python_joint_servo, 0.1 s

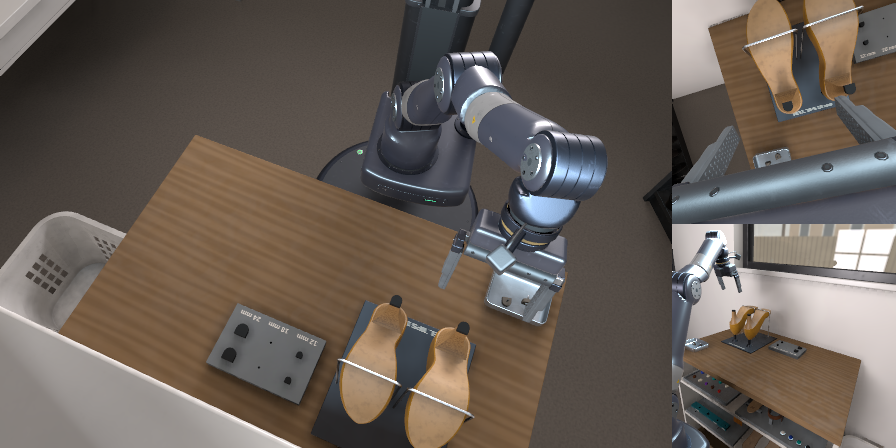R joints -19 40 13 -10 109 23, 606 149 317, 34 -6 -94, -15 -99 1, 110. Torso joints 273. Base. Camera 891 -4 978, -45 -10 -89, -25 97 2
arm.servo_j([-0.334, 0.694, 0.226, -0.183, 1.902, 0.394])
arm.gripper.move(0.110)
torso.move(0.273)
base.move(0.000, 0.000, 0.000)

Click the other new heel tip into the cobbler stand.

finish()
